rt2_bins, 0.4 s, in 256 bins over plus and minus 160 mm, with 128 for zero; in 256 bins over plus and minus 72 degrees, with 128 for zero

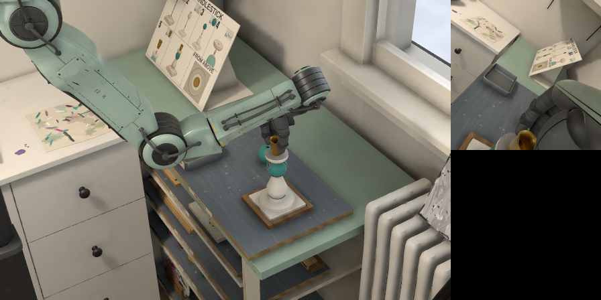R 597 -21 229, 0 0 -100, 9 100 0, 24, tips 20 33 149, 31 76 150, 8 76 150, -13 51 67. Camera -182 -1265 1356, 36 70 -62, 87 -49 -5

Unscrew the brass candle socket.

0 128 128 128 128 128 63 193 128 125 128 128 131 128 128 131 128 128 127 128
